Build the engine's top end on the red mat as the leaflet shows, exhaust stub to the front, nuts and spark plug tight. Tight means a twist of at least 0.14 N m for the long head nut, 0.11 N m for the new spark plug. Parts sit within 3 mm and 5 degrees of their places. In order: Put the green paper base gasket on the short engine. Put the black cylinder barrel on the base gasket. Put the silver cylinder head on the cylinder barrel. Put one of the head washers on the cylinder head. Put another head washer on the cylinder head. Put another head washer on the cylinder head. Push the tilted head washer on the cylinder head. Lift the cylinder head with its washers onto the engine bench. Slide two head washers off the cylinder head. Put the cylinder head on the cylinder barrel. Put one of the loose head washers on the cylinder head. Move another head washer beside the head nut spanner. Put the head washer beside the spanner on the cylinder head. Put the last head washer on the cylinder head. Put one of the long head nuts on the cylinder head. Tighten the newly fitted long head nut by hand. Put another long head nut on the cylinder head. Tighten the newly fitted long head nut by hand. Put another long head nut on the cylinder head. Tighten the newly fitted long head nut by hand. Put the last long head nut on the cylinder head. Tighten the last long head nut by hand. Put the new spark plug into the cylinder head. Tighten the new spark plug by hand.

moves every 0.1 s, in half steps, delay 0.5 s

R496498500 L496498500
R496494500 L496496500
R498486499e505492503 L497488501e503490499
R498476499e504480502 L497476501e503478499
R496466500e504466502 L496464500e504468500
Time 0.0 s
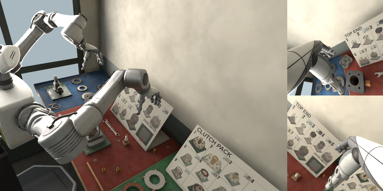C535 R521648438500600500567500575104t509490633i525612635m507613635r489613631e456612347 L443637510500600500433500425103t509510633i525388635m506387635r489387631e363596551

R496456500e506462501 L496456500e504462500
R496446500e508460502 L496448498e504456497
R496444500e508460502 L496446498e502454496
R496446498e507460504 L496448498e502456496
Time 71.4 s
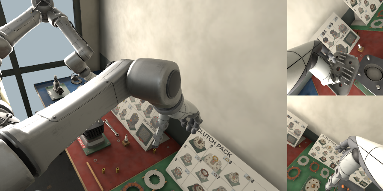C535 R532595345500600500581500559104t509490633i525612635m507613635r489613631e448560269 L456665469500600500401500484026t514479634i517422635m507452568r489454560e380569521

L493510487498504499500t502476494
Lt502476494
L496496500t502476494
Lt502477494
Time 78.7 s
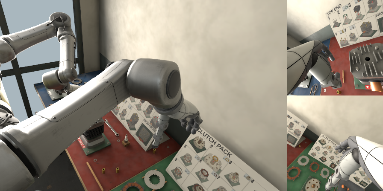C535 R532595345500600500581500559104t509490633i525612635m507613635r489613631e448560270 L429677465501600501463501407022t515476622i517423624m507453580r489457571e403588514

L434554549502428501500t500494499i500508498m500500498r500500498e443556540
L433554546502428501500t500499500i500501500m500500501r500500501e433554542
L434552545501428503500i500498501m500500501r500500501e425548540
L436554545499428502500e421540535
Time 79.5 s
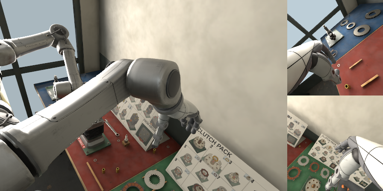C535 R532595345500600500581500559104t509490633i525612635m507613635r489613631e448559269 L402699484499600502562502421010t517469622i518431623m507453580r489457571e386608526

L491516504500490500500
hold
hold
hold
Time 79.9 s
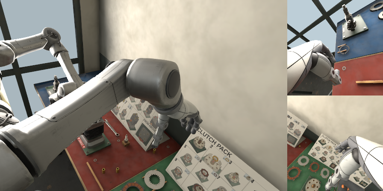C535 R532595345500600500581500559104t509490633i525612635m507613635r489613631e448560269 L392709492498600501587503451013t516470622i518429624m507453580r489457572e375613531

hold
hold
L499500502
hold
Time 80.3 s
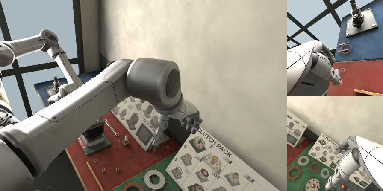C535 R532595345500600500581500559104t509490633i525612635m507613635r489613631e448560269 L390714493497600501592503460013t516470622i518429624m507453580r489457572e371616531

L500500500
hold
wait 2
L496510500
L495524502
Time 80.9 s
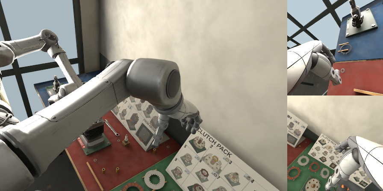C535 R532595345500600500581500559104t509490633i525612635m507613635r489613631e448560269 L390714493497600501592503460013t516470622i518429624m507453580r489457572e372616531

L495538502
L495544502
L497538501
L497526501
L498516499
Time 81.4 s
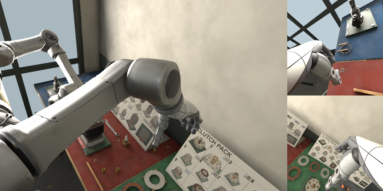C535 R532595345500600500581500559104t509490633i525612635m507613635r489613631e448560269 L390715493497600501592503460013t516470622i518429624m507453580r489457572e372618531

L498510499
hold
hold
L497500501
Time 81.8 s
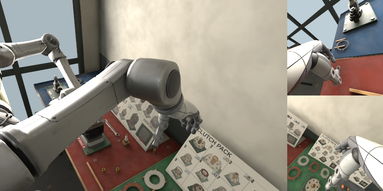C535 R532595345500600500581500559104t509490633i525612635m507613635r489613631e448560269 L390723494497600501592503460013t516470622i518429624m507453580r489457572e373623530

hold
hold
Li499500500
L497502501
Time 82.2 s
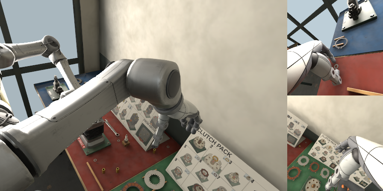C535 R532595345500600500581500559104t509490633i525612635m507613635r489613631e448560269 L390725494497600501592503460013t516470622i518429624m507453580r489457572e373624530

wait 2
Lt500497500i500504500
Lt501495500i501505500
hold
Lt501495500i501505500
Lt501496500i500505500
Lt501496500
Lt501496500i500505500
Lt501496500
Lt500499500i500501500
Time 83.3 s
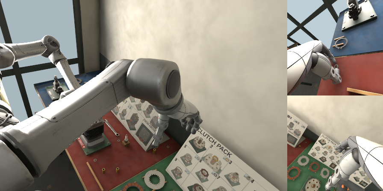C535 R532595345500600500581500559104t509490633i525612635m507613635r489613631e449560269 L390725494497600501592503460006t517466622i519433624m507453580r489457572e373624530

Lt500497498i500503498m500500499r500500499
Lt500495498i501505498m500500496r500500497
Li501505498
L498500499m500500496r500500497
